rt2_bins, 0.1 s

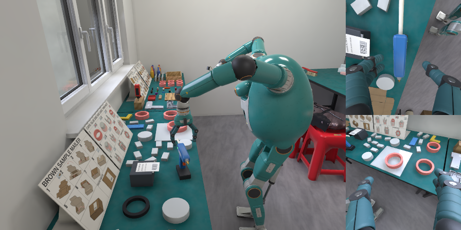R 394 -372 275, 65 45 -61, 57 -82 0, 126, tips 0 -75 146, 12 74 147, -12 74 147. L 470 368 202, -2 0 -100, -95 -32 2, 83, tips 0 50 146, 12 -49 147, -12 -49 147. Base. Camera 364 1362 761, 14 -91 -39, -99 -14 -4

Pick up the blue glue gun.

0 128 128 128 128 128 128 0 128 128 128 128 128 128 128 128 128 131 128 120 128 128 128 99 128 123 128 128 132 128 128 131 128 128 128 128
